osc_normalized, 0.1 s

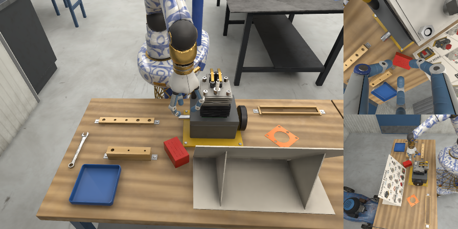R 481 212 932, 0 1 -100, 83 56 1, 42, tips 0 -29 145, 25 15 145, -25 15 145. Base. Camera 1024 341 1450, -68 -22 -70, -26 96 -4

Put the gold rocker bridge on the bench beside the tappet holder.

[-0.061, 0.040, 0.120, -0.003, -0.001, -0.039, 0.28, 0.000, 0.000, 0.000, 0.000, 0.000, 0.000, 0.000, 0.000, 0.000, 0.000, 0.000, 0.000]
